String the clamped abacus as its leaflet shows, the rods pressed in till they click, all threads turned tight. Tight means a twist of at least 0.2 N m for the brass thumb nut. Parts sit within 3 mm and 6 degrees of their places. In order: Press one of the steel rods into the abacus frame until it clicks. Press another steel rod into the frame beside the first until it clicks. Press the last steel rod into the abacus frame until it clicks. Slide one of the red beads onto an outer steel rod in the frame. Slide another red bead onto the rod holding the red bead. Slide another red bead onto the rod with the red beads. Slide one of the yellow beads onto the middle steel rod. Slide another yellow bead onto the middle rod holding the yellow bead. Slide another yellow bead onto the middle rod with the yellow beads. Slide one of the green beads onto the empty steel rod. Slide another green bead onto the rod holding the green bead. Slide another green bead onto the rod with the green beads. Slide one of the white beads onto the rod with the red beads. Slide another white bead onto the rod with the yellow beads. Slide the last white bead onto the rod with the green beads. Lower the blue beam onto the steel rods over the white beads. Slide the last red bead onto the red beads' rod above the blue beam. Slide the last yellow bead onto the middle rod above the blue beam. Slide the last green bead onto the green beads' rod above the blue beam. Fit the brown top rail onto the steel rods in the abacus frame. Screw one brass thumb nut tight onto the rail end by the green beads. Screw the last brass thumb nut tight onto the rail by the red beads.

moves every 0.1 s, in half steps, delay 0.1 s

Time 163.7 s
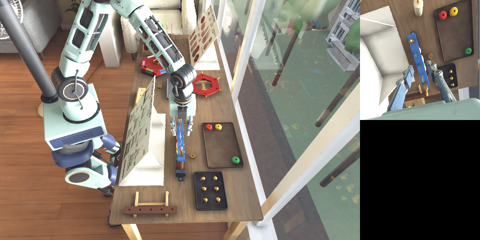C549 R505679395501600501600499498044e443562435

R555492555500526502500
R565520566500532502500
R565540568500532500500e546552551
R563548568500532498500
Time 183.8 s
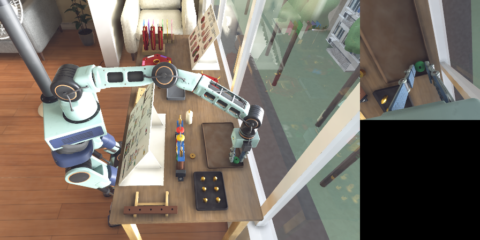C549 R569720383500600500600500501033e489627412

R498464500
R494436501e492458514
R486416499e487440521
R467408498e479418530
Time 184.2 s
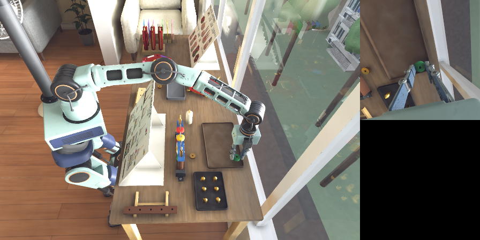C549 R568710383501600500600499501033e488618415

R449414499e470406536
R433426500e462406537
R422434498e454408537
R416444497e451416533
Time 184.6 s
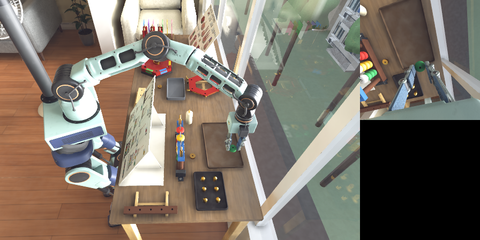C549 R556692383501600500600499501033e479596424

R412450497500500502500e446420528
R406458496e441424523
R406462496e440430519
R406466496e438436515
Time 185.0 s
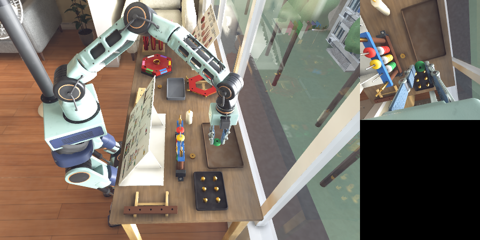C549 R538683383502600501600498501033e469582428

R402470497
R402474497
R408476496
R424482495
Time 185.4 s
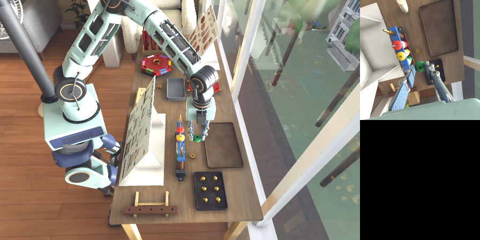C549 R514676383501600501600499501033e450565430

R447488497e462476501
R469494497e480488504
R486498499
hold
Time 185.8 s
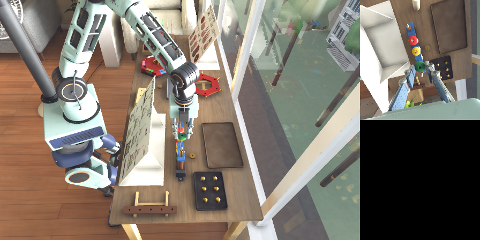C549 R504674383501600501600499501033e444561430

hold
hold
hold
hold
R500510500
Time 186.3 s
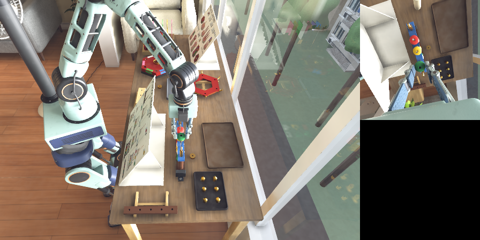C549 R504674383500600501600500501033e444561430

R500520500
R500522500
R500522500
R500528500
